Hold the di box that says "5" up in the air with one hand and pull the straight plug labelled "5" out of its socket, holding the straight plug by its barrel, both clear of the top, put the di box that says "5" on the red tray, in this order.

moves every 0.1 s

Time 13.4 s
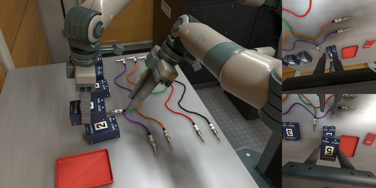C540 R456628378487599497521500402064e510549455 L490628391444582491516500401026e559564322

R504501428500497501500 L521490434e529494439
R504505432500497501500 L521491435e532497440
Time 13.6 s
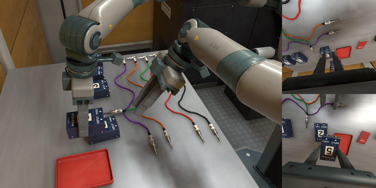C540 R456629367487599497522500403064e512551442 L494627381444582491516500401026e564563312

R504514438 L520492437e533497445
R504523449500498501500 L520492439e535496448
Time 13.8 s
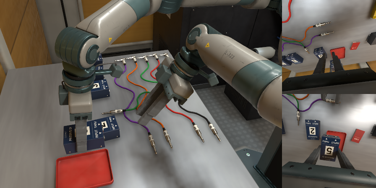C540 R457631356487599497524500403064e516555429 L497625370444582491516501401026e569562302

R503533467 L520492439e537496451
R502538483 L520492441e539497453
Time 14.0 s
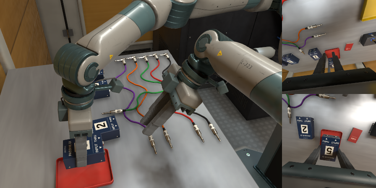C540 R457637350487599497524501403064e521561419 L500624360444583491516500401026e575561294

R501533496 L518492446e539498456
R502523501 L514492455e533498466
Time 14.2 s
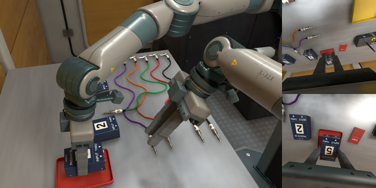C540 R457643349487599497524501403064e522566416 L503623351444583491516500401026e582560286

R502511503 L511494466
R502504503 L508496478
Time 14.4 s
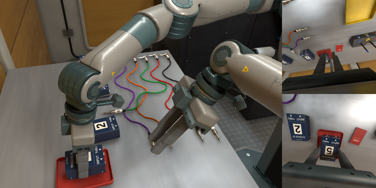C540 R457645349486599497524501403064e522568416 L504622346444583491516500401026e587560281

L505498488
hold
